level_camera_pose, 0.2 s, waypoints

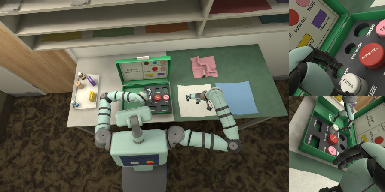R 267 1028 390, 0 100 0, -91 0 42, 48, tips 13 9 104, 18 69 106, 3 70 105. L -44 1122 480, 0 100 0, -31 0 -95, 49, tips 13 -9 105, 18 -70 106, 3 -70 105. Base. Camera 1209, -7 92 39, 100 7 0
R567757348500600500409500542048t500500500i500500500m500500500 L489781370500600500469500405049t500500500i500500500m500500500 B500500500

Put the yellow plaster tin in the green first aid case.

L488778370m500499501
